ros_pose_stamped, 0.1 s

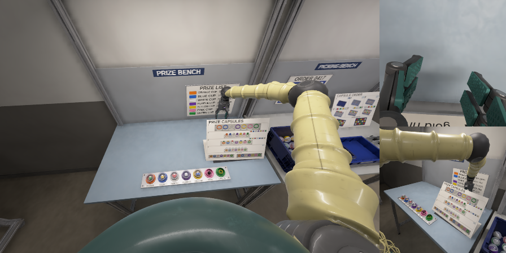R 894 -416 109, -1 0 -100, 29 96 0, 67. Base. Camera 130 -15 825, 69 -12 -71, -17 -99 0
pose: {position: {x: 0.8936, y: -0.4162, z: 0.1090}, orientation: {x: -0.146, y: -0.989, z: 0.000, w: 0.003}}
gripper: {position: 0.0669}
base: {forward: 0.0000, left: 0.0000, turn_left: 0.000}

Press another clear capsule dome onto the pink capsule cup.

pose: {position: {x: 0.8984, y: -0.4783, z: 0.0998}, orientation: {x: -0.161, y: -0.987, z: 0.001, w: 0.003}}
base: {forward: 0.0001, left: 0.0001, turn_left: 0.000}
